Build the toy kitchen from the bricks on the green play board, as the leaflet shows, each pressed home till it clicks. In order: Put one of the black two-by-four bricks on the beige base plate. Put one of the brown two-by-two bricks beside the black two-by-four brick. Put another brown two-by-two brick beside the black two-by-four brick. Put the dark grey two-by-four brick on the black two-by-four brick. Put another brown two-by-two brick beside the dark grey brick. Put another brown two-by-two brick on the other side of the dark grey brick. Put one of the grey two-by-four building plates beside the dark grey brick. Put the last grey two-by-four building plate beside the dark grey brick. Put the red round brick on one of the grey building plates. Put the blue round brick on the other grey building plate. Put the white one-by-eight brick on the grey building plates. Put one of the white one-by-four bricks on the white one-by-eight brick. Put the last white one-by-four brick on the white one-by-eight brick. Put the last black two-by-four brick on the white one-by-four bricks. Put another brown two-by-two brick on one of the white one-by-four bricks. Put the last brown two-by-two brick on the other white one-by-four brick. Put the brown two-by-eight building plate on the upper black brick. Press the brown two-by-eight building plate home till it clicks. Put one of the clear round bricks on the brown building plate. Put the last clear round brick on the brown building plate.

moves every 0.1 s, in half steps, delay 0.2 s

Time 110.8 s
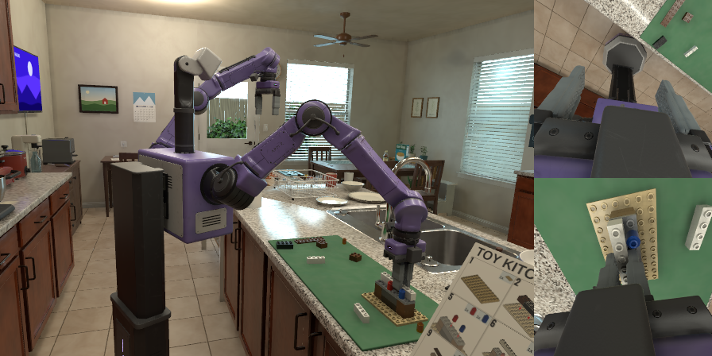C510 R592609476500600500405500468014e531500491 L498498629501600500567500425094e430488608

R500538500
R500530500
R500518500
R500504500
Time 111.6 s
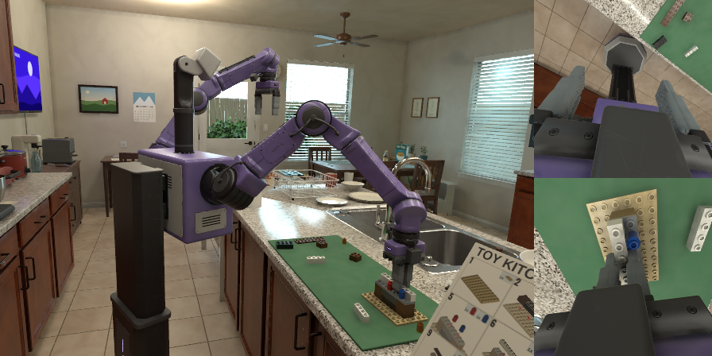C510 R592610476501600500405500468014e531500492 L498499629500600500567500425094e430488608

hold
hold
hold
R500502500501500502522
hold
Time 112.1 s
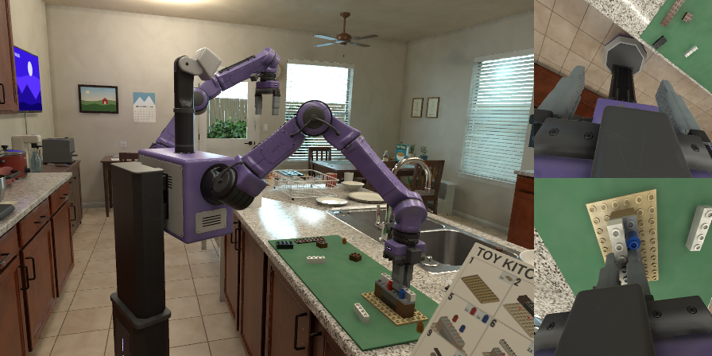C510 R592610476500600500405500468014e531500492 L498498629500600500567500425094e430488608

hold
R500500500500500500500
R500494500
R495472499
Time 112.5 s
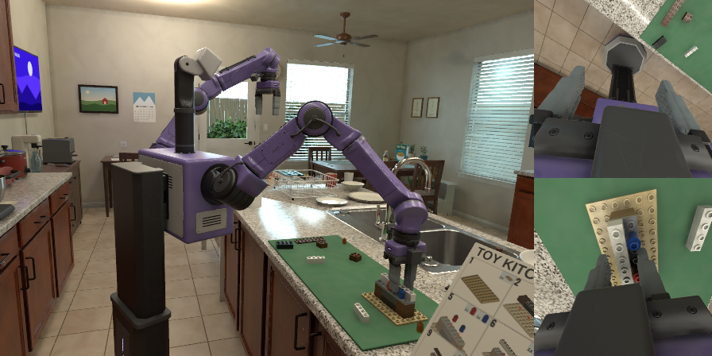C510 R592610475500600500405500468036e531500492 L498499629500600500567500425094e430488608

R483452494500504500500
R440454480500508500500e447452492
R395474464500514500500e435444496
R361514452500518500500e441452498
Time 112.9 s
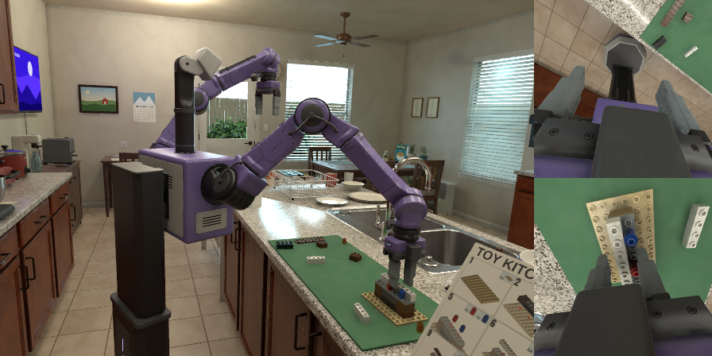C510 R590605475500600500405500470036e527496492 L498499629500600500567500425094e430488608

R355548450500522500500e462472499
R385568461500520500500e494496501
R428570475
R464552486499508503500
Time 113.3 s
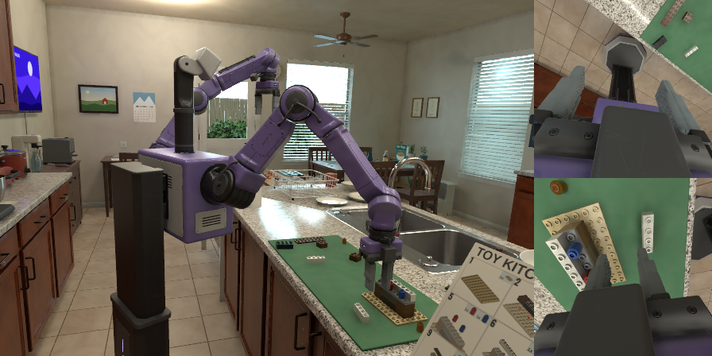C510 R571608468501600500402501478036e520491491 L498498629500600500567500425094e430488608

hold
hold
R497502499500502500500
hold
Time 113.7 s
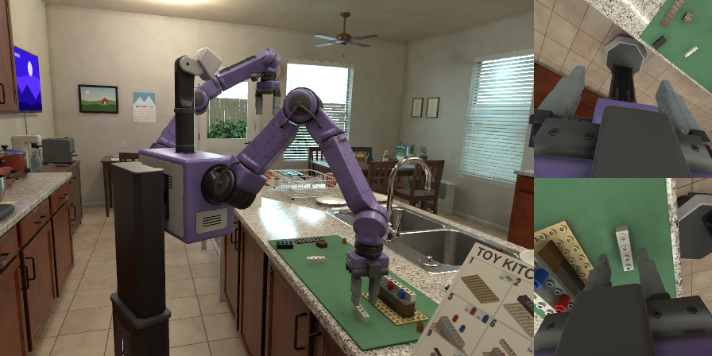C510 R565616466500600500402500483036e522492490 L499499629500600500567500425094e430488608

hold
R498512501500500500492
R497524502
R495536503
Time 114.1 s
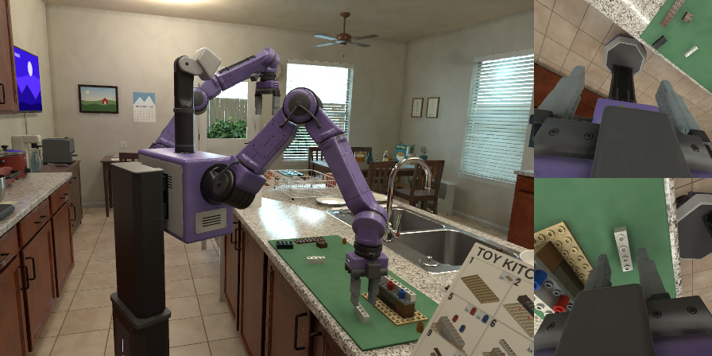C510 R565616466500600500401500483034e523492490 L498498629500600500567500425094e430488608

R497540502
R498532501
hold
hold
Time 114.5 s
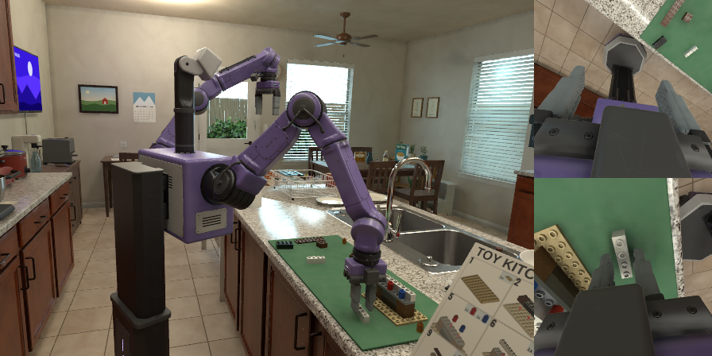C510 R564621466500600500401500483028e526495489 L498498629500600500567500425094e430488608

hold
hold
R498500501500500500472
hold
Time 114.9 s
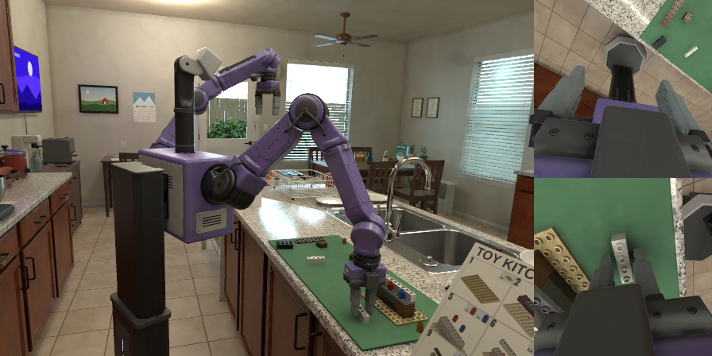C510 R564623466500600500401500483028e526496488 L498499629500600500567500425094e430488608

hold
R500500500
R500496500
R501476502
R507452505
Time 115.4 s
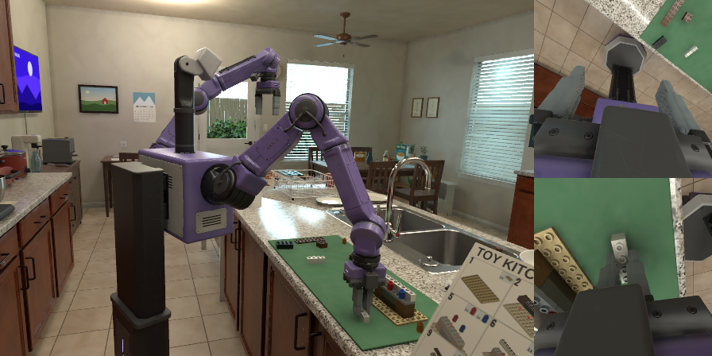C510 R564623466500600500401500483014e526496489 L498499629500600500567500425094e430488608

R525424523500496500500
R548406542500490500500
R571400563500486500500
R586410575500482500500
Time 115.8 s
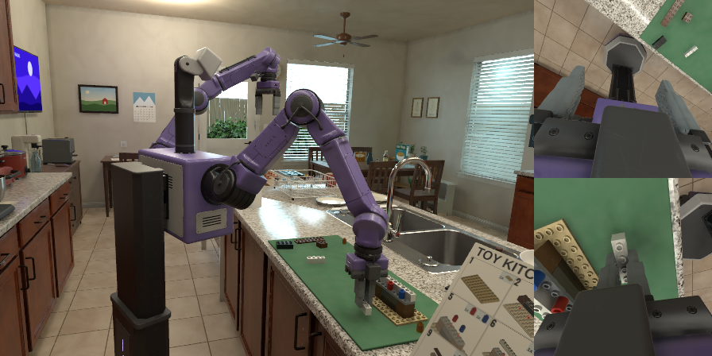C510 R567613469500600500402500481014e522492493 L498498629500600500567500425094e430488608

R594432582500482500500
R594456582500484500500
R579486568500486500500
R559508549502490499500
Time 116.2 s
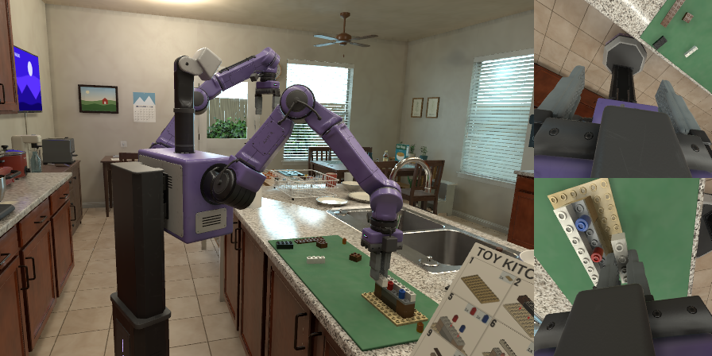C510 R579602479500600500404500474014e520490499 L498499629500600500567500425094e430488608

R533516529
hold
hold
hold
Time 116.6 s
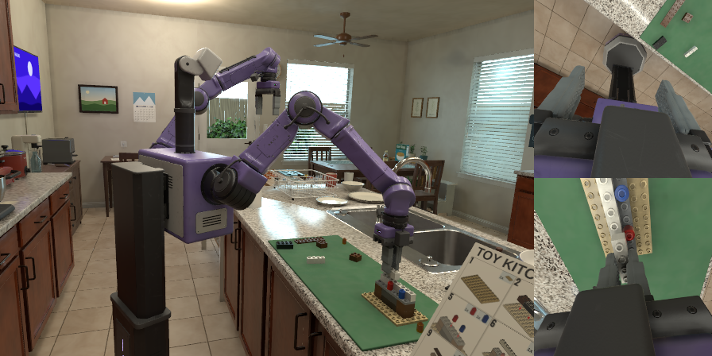C510 R588602486500600500405500469014e525494503 L498499629500600500567500425094e430488608

hold
hold
R500502500
R500504500
R500506500
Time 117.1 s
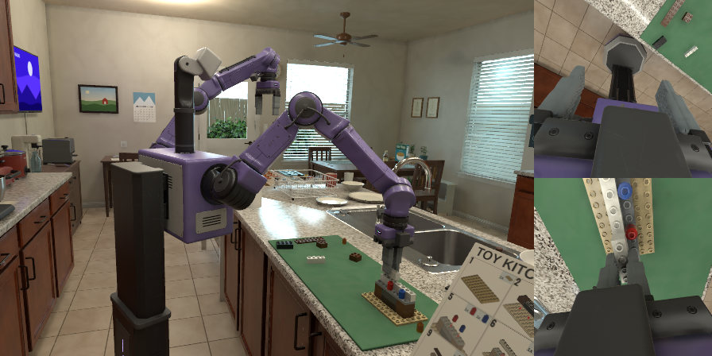C510 R588603487500600500405500468014e525494503 L498499629500600500567500425094e430488608

R500506500
R500508500
R500508500
hold
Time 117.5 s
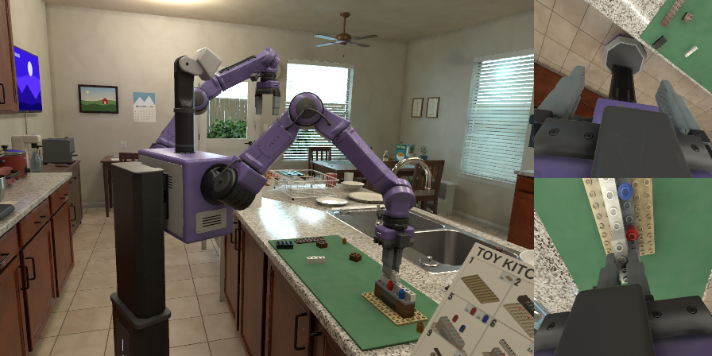C510 R588604487500600500405500468014e526495503 L498499629500600500567500425094e430488608

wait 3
R500508500
R500514500
R500518500
R500520500
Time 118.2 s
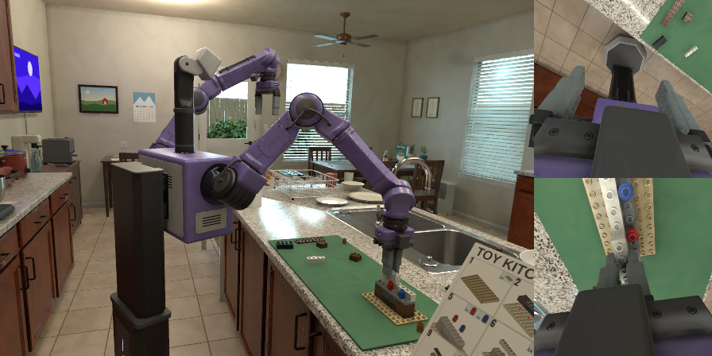C510 R588604487500600500405500468014e526495503 L498498629500600500567500425094e430488608

R500522500
R500516500
R500510500
R500504500
R500502500
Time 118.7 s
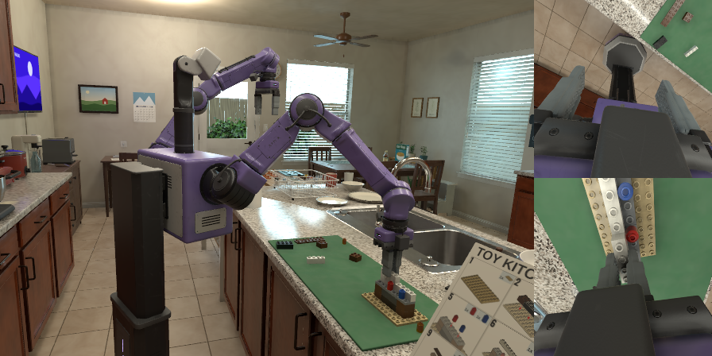C510 R588605487501600500405501468014e527496503 L498498629501600500567499425094e430488608

hold
hold
R500502500500500500500
hold
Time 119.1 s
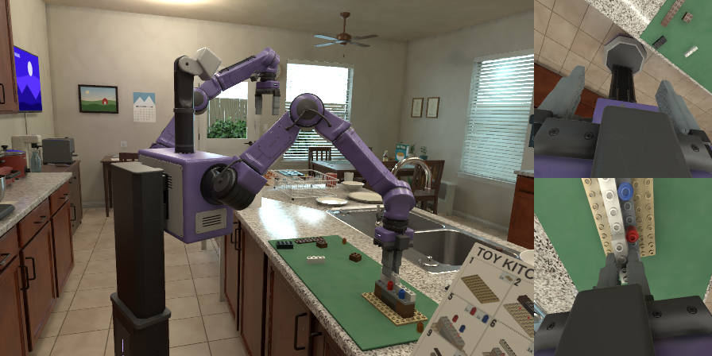C510 R588605487500600500405500468014e526495503 L498498629500600500567500425094e430488608

hold
R500502500500500500522
hold
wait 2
R498496501
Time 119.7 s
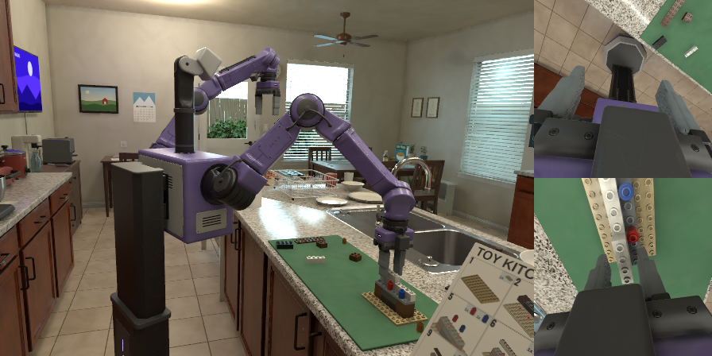C510 R588605487500600500405500468036e526495503 L498499629500600500567500425094e430488608

R497476502500496500500
R491456512500488500500
R471450545500468500500
R445460581500448500500
R424486612500432500500
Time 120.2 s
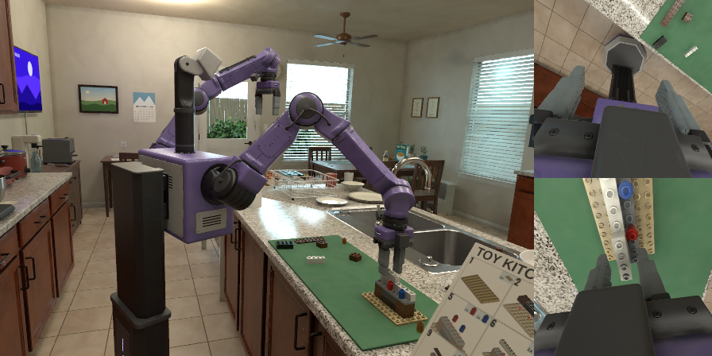C510 R588602488500600500406500465036e523493503 L498499629500600500567500425094e430488608

R414508627500422500500
R411526633500420500500
R411536633500418500500
R409540634501418502500
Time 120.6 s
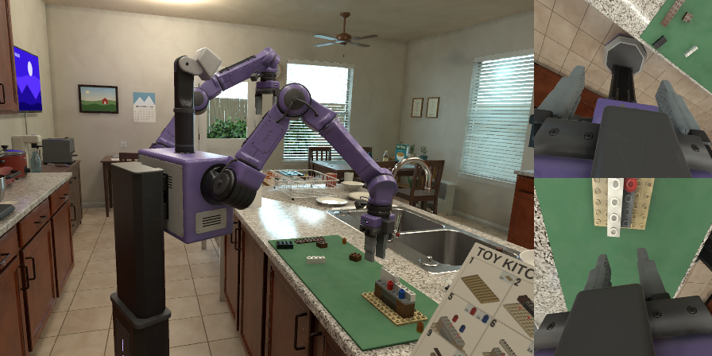C510 R577599504501600500424500436036e514487508 L498499629500600500567500425094e430488608

R409540634501418502500
R407540635501418502500
R407540635500418500500
R412540630500422500500
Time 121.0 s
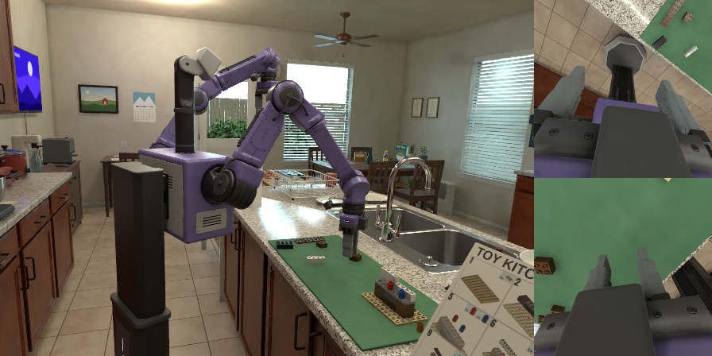C510 R565604522500600500453500412036e510486512 L498499629500600500567500425094e430488608

R419540619500426500500
R435542596501440502500
R454540568501452502500
R475530540
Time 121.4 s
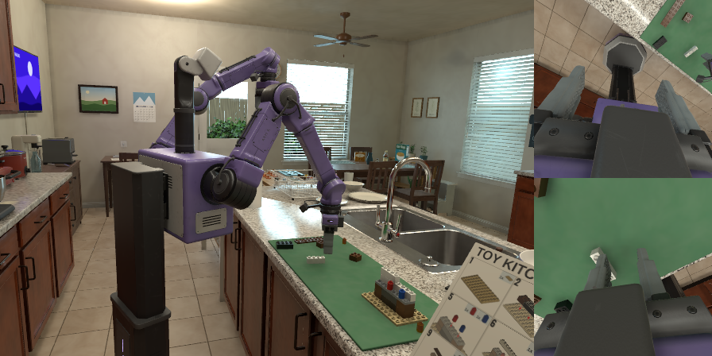C510 R552610542501600499493499400036e508487520 L498499629500600500567500425094e430488608

R488518519503484501500
R495508507
hold
hold
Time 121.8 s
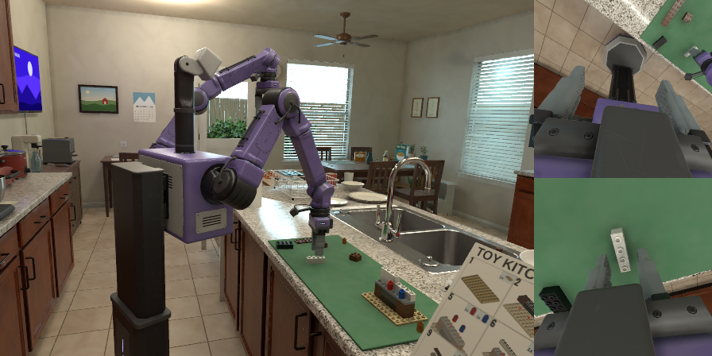C510 R546616550500600499514499401036e509490524 L498499629500600500567500425094e430488608

hold
R498510501500500500492
R496522500
R496536500
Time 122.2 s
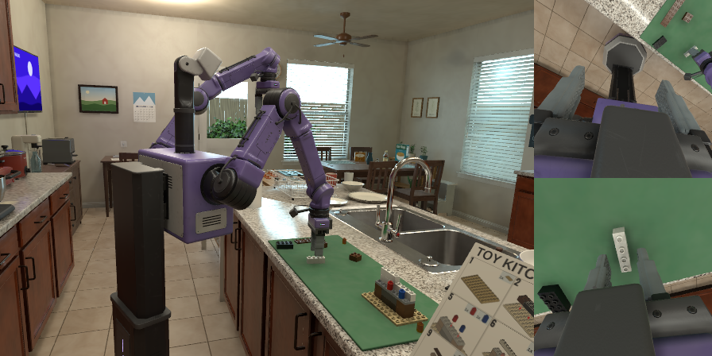C510 R546616550500600500515500401036e510490524 L498498629500600500567500425094e430488608

R497540499
R500532500
hold
hold
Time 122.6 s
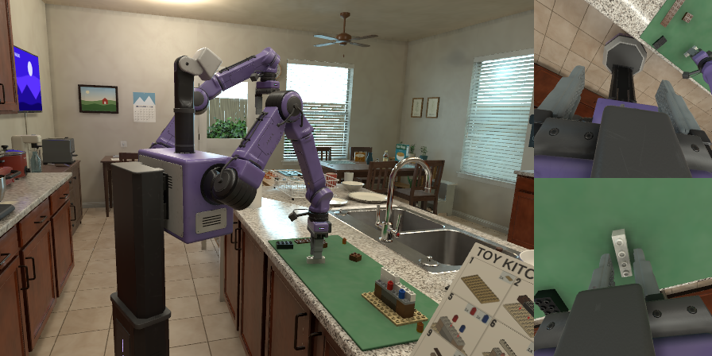C510 R545620550500600500515500401028e512492526 L498498629500600500567500425094e430488608

hold
hold
hold
R500500500500500500472
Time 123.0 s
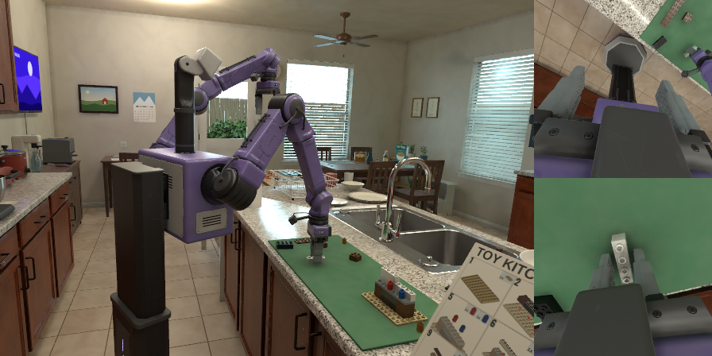C510 R545622551500600500515500401028e513493527 L498499629500600500567500425094e430488608

hold
hold
hold
R499496498
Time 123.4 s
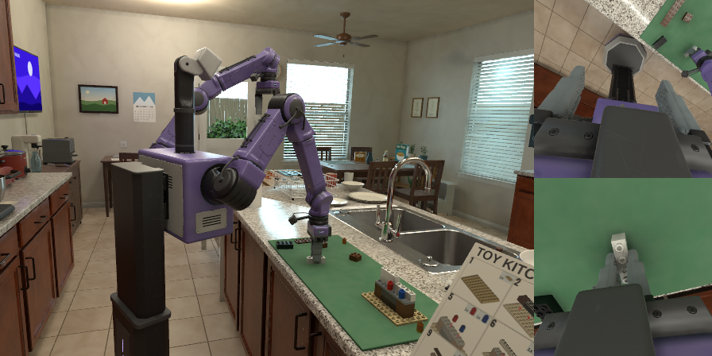C510 R545622550500600500515500401014e513493527 L498499629500600500567500425094e430488608

R502474496
R506450487500504500500
R528428456500522500500
R548420419500544500500
R566426387500560500500
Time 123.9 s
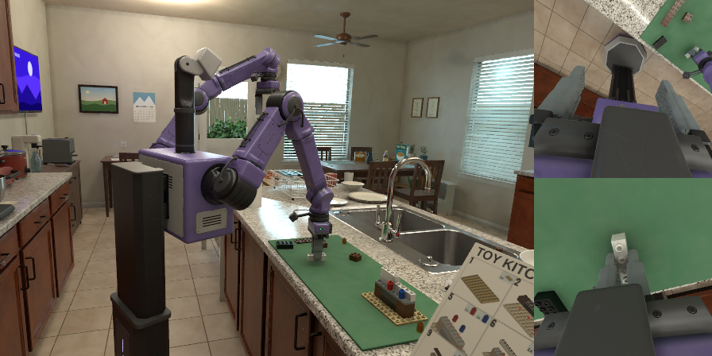C510 R547617549500600500513500401014e510490524 L498499629500600500567500425094e430488608

R578436369498568501500
R583446361498572501500
R586448357498572501500e508492442
R588450356500574500500
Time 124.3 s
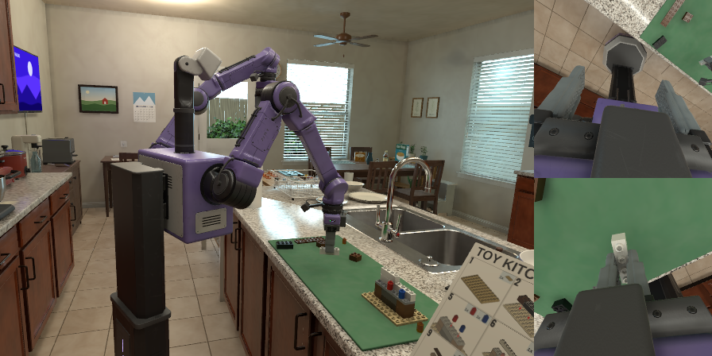C510 R556607533500600500485501401014e508486515 L498498629500600500567500425094e430488608

R587450355500572500500
R587456352497574499500
R588462349497572499500
R591474350497574499500
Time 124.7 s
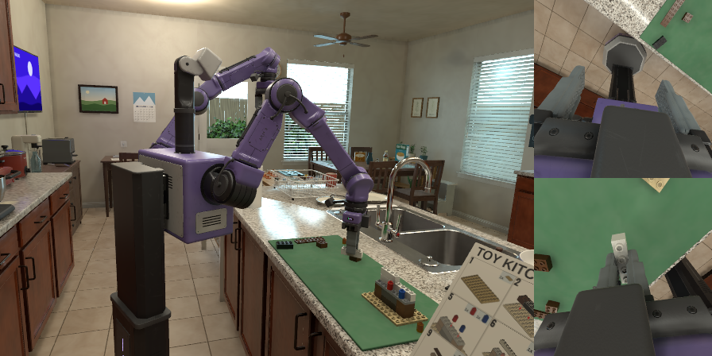C510 R569599512500600501449501414014e510485506 L498499629500600500567499425094e430488608

R591484350497572499500
R588494354497570499500
R582500362497564499500
R565512388499554498500
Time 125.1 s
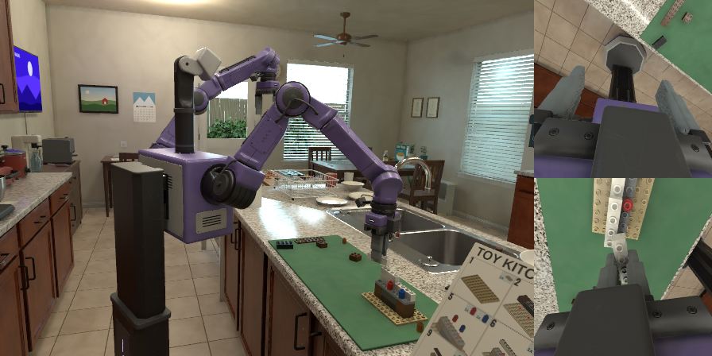C510 R582595490500600501420500440014e516488501 L498499629501600500567500425094e430488608

R548520419499542498500
R528518453499528498500
R515512478
hold
